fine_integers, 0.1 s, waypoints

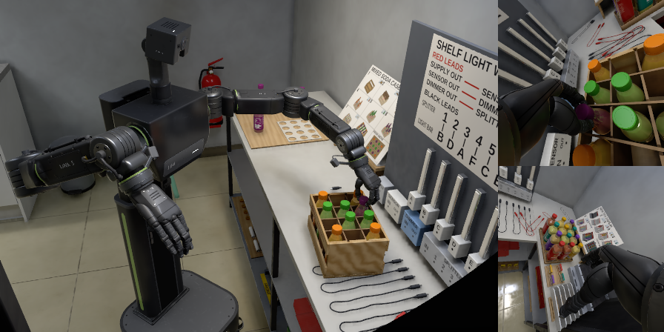R 500 -443 1251, 0 0 -100, 100 -1 0, 81, tips 13 -10 103, 18 89 104, 3 90 105, -11 90 102, -24 88 86. L 665 258 979, -1 1 -100, -97 26 1, 23, tips 14 -19 105, 20 -55 106, 5 -55 105, -9 -36 47, -18 -35 43. Base. Camera 994 -878 1806, -48 70 -52, 83 56 -1
49984,-44267,125136,-22275,-22108,-7,8060,1257,-1037,10329,1774,8900,10427,332,8962,10528,-1053,8991,10218,-2364,8785,8575,66500,25779,97937,19089,-24892,-222,2328,1357,-1928,10450,1987,-5502,10561,509,-5529,10544,-875,-3570,4711,-1831,-3493,4286,0,0,0

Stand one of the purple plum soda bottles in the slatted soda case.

49965,-44297,125142,-22214,-22214,13,8060,1252,-1034,10329,1776,8898,10428,329,8961,10529,-1056,8989,10218,-2366,8784,8576,66441,25805,96264,19019,-24981,27,897,1407,-3404,10061,1846,-4688,10347,523,-4892,10337,-807,-3444,4767,-1795,-3493,4276,31,-53,-14
